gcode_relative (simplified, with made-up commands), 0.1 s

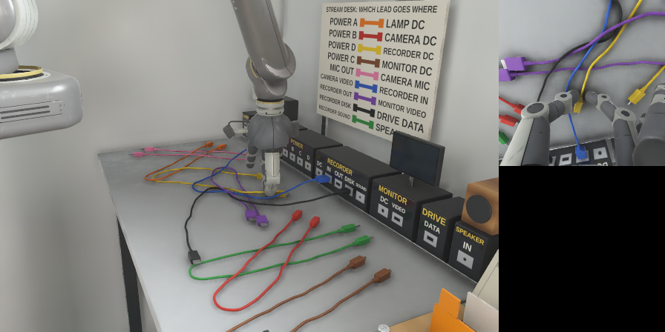R 531 -156 883, 1 1 -100, 58 82 2, 9, tips 0 -16 175, 30 124 157, 0 16 178, -30 122 159. Base. Camera -112 -824 1267, 62 71 -34, 75 -66 0

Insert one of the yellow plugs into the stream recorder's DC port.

G91 G1 X1.9 Y-2.7 Z-0.4 A0.0 B0.0 C0.0 S22.4
M100 (thumb) 0.0 -1.7 0.0
M100 (middle) 0.0 0.9 -0.1
